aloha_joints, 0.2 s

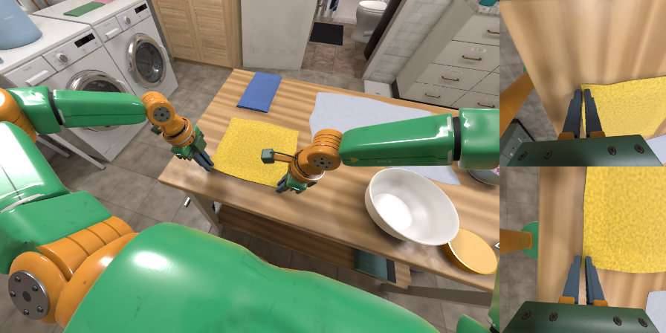R joints 119 9 -130 108 -73 38 -6, 338 4 17, 10 21 -97, 100 -1 10, 8. L joints -49 114 31 114 105 -53 -57, 338 231 17, 10 -22 -97, 99 1 10, 6. Torso joints 770. Camera 113 23 464, 50 17 -85, 32 -95 0
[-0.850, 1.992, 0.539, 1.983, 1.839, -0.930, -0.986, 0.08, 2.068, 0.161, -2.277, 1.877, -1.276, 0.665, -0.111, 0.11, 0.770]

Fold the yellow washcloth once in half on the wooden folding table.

[-0.820, 2.003, 0.553, 1.976, 1.866, -0.968, -0.986, 0.00, 2.084, 0.176, -2.246, 1.861, -1.235, 0.710, -0.151, 0.00, 0.769]
